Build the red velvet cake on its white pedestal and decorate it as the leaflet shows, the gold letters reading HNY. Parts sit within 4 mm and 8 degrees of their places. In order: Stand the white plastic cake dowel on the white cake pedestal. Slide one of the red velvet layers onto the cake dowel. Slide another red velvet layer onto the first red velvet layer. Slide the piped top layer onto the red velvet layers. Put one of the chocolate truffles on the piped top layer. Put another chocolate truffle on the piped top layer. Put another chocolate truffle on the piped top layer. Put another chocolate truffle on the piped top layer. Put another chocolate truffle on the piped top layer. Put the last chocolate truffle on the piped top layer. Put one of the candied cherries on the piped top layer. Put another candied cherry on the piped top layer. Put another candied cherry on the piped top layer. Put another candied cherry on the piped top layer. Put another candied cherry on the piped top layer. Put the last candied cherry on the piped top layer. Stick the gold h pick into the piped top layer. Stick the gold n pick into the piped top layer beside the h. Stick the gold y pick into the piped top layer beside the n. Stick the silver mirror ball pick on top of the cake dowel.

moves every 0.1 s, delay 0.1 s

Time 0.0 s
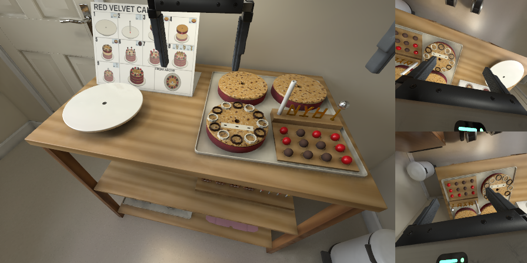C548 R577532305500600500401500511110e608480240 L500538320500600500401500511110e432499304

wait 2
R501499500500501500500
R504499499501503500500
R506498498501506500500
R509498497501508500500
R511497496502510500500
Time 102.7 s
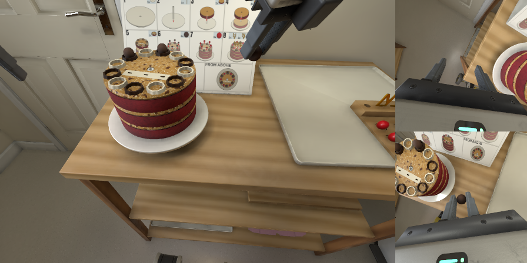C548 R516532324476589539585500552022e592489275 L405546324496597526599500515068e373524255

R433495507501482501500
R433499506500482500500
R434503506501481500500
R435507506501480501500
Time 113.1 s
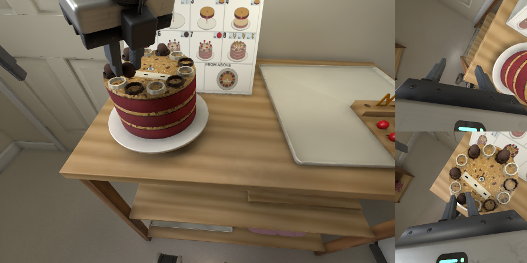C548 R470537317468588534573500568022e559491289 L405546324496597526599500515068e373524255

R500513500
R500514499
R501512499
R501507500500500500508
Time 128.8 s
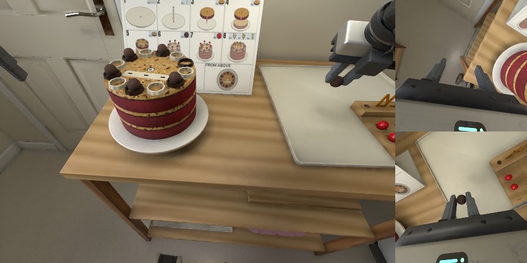C548 R570553337512588546597500475023e616508262 L405547324496597526599500515068e373525255

R433484505500481500500e472484530
R433483505500482500500e469484529
R434482505500482501500e466486528
R434481505500481501500e464487526
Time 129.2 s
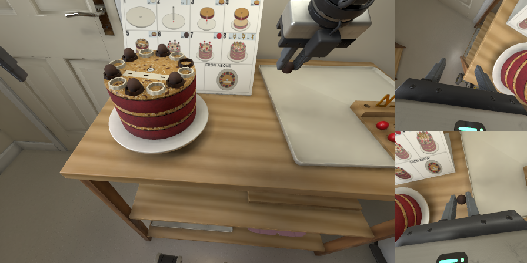C548 R541545339499588547600500503023e603501275 L405547324496597525599500515068e373525255

R434481504500481500500
R434480504500481500500
R436482504500482501500
R439486504500483501500
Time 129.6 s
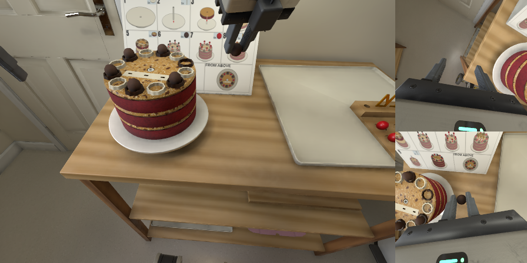C548 R512537340486589544595500531023e584497286 L405547324496597526599500515068e373525255

R448494503501486500500
R460502502501489500500
R476506502500493501500
R488506501500497501500
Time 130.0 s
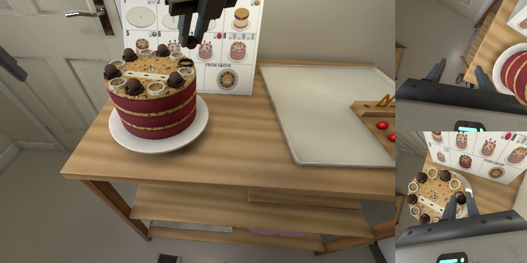C548 R494536341478589541588500547023e571498291 L405547324496597526599500515068e373525255

R495504500
hold
hold
hold
R501504500
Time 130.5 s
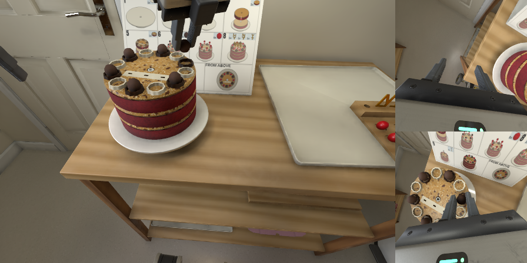C548 R492537341478588541588500547023e570498291 L405547324496597526599500515068e373525255

R501508500
R501512500
R500514500
R500511500
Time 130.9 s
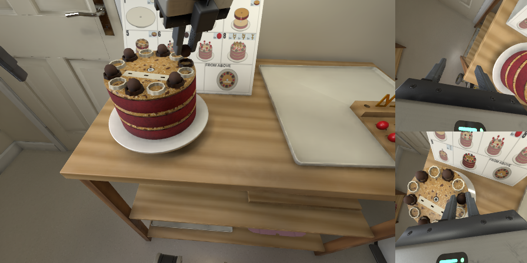C548 R493541341478588541588500547023e571500292 L405547324496597526599500515068e373525255

R500507500500500500508
R500504500
hold
hold
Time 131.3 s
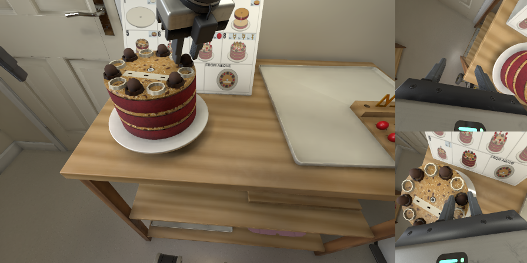C548 R493544341478588541588500547031e572501292 L405547324496597526599500515068e373525255

R500499500
R500494500
R501486500
R505479499
R512475498
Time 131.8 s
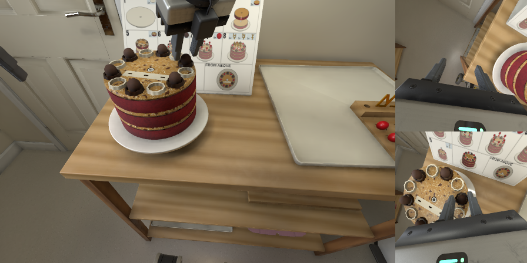C548 R493540341478588541588500547031e572499291 L405547324496597526599500515068e373525254

R524479495e519489489
R536488493500501500500
R549498491
R558505489500502500500
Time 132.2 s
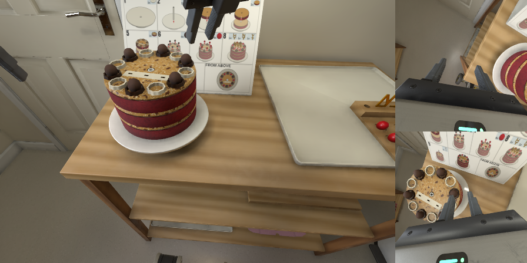C548 R506533339478588542588500547031e585497285 L405547324496597526599500515068e373525255

R563510488
R564512488499502499500
R565512488499502499500
R566512487500502500504
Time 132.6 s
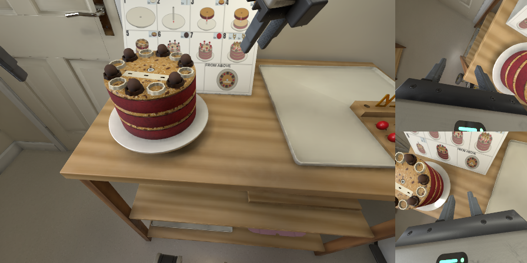C548 R533537334479588542590500544031e608505272 L405547324496597526599500515068e372525254

R566512487500502500500e539519456
R565511488499502500500
R565510488499502500500
R566510487499502499500
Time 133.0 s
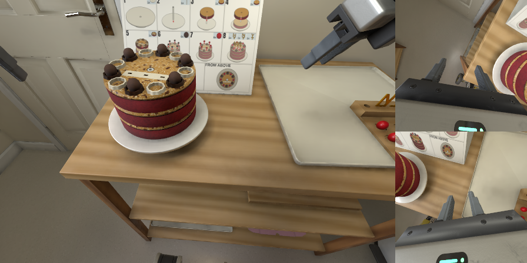C548 R559541329480588543591500542035e620511257 L405547324496597526599500515068e373525255

R566511487500502499500
R565511488500503500500
R565513488
R564514488500502499500
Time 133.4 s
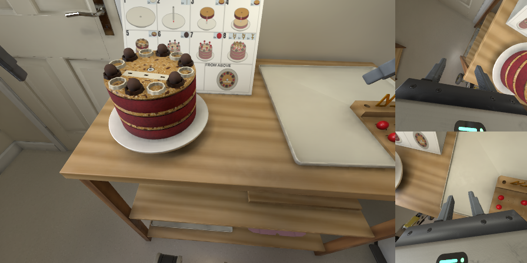C548 R588546323481588544592500539035e628521239 L405546324496597526599500515068e373525255

R564516488500502499500
R564518488500502500500
R563522488500503500500
R561524488
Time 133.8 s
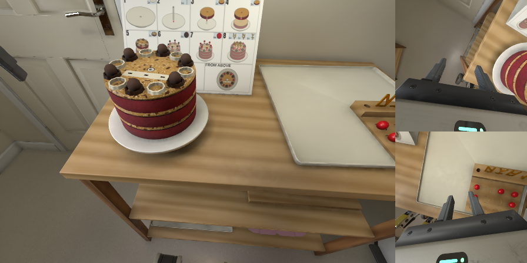C548 R616553318482588544593500536035e630527225 L405547324496597526599500515068e373525255

R560527489500502499500
R559530489500502499500
R555531490500502499500
R549531491
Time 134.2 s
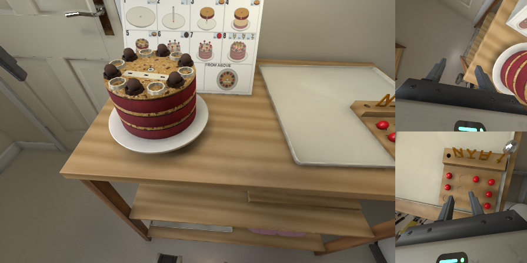C548 R646566312484588545594500533035e630529221 L405546324496597526599500515068e373525255

R537524493500501499500
R523516496
R510508498500501500500
R503502500
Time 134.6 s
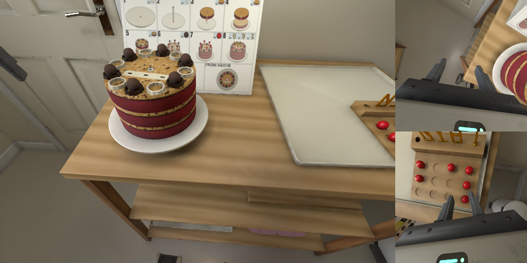C548 R660576309485588545595500532035e630530224 L405546324496597526599500515068e373525255

hold
hold
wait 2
R499500501
hold
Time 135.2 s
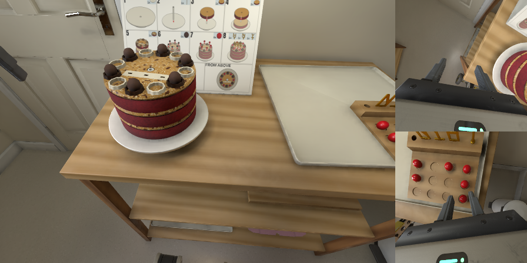C548 R660576310485588545595500531035e630530224 L405547324496597526599500515068e373525255

hold
hold
R500504500
R501509499
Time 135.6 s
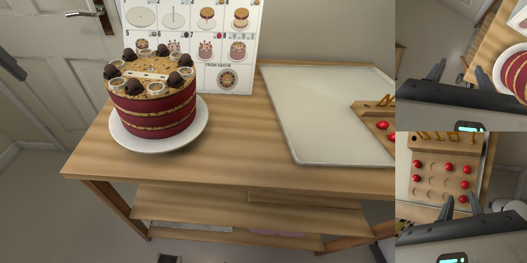C548 R660577310485588545595500531035e630530224 L405547324496597526599500515068e373525255

R502516499
R502519499
R500516500
R500511500500500500485
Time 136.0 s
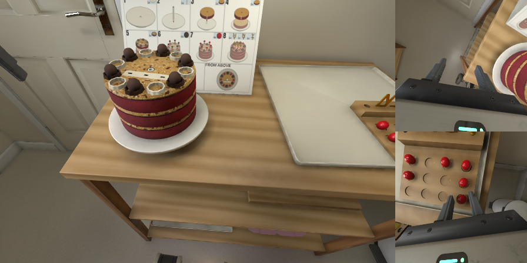C548 R661583310485588545595500531035e630530224 L405546324496597526599500515068e373525255

R500505500
hold
hold
R500501499
R500495500
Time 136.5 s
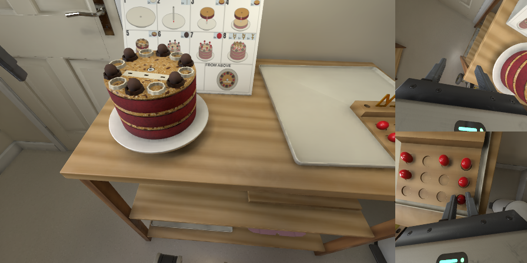C548 R661584310485588545595500531021e630530224 L405547324496597526599500515068e373525255

R498488500
R488479503500499500500
R476475505500497500500
R460475509500495500500
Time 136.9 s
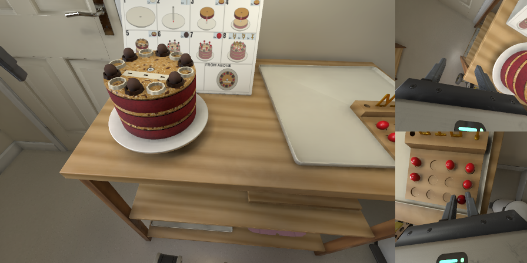C548 R655577311484588545594500533021e630530223 L405546324496597526599500515068e373525255

R447479512500493500500
R440481514499492500500
R438482515500491500500
R437482515500491500500
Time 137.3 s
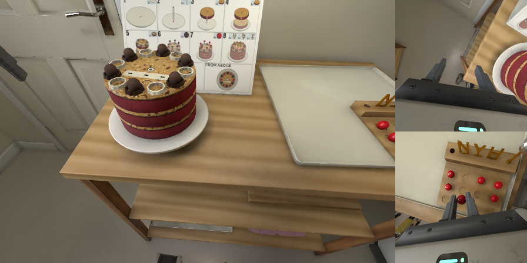C548 R630568317480588542590499544021e630529223 L405546324496597525599500515068e373525255

R437482514500491501500
R437482514500491501500
R437482514500492501500e498493526
R437482515500492500500e496490530
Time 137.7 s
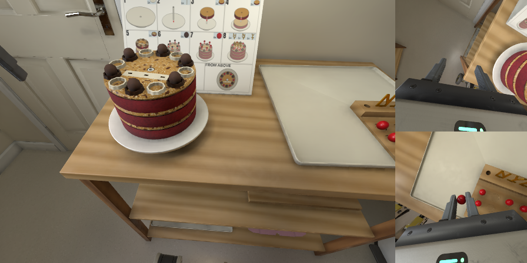C548 R606561322475588540584500554021e630528229 L405547324496597526599500515068e373525255

R437482515500491500500e494489536
R437482514500491500500e491489539
R437482514500492501500e487487542
R437482514500492501500e483485543
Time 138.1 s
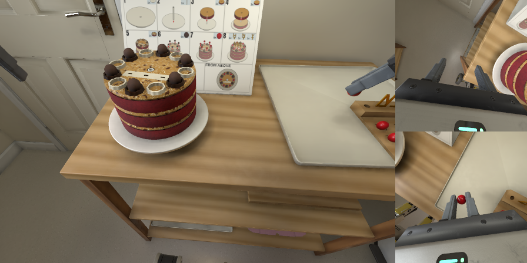C548 R574552329470588536576500565021e626522249 L405547324496597526599500515068e373525255

R437483514500491501500
R438483514500491500500
R438483514500492500500
R437484514501492500500
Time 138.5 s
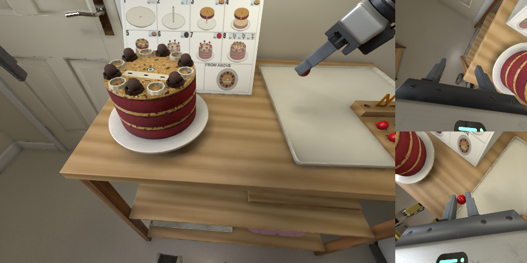C548 R547544335465589531567500575021e614516269 L405546324496597526599500515068e373525255

R436484515501491501500e461483538
R437484515500491501500
R437484514500492500500
R437485514501492500500
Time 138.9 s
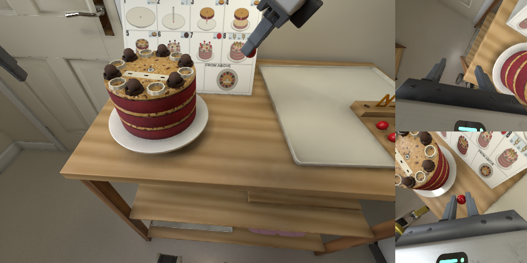C548 R522538341462589526557500582021e600510281 L405547324496597526599500515068e373525255

R437486514501492501500
R437488514501491501500
R437490515501491500500
R439495514500492500500
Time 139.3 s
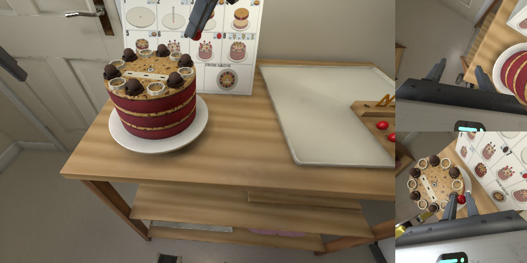C548 R490532348458589521545500589021e568505294 L405547324496597526599500515068e372525255

R444500513500493500500
R456508511501494501500
R468513508501496501500
R482513506501498501500
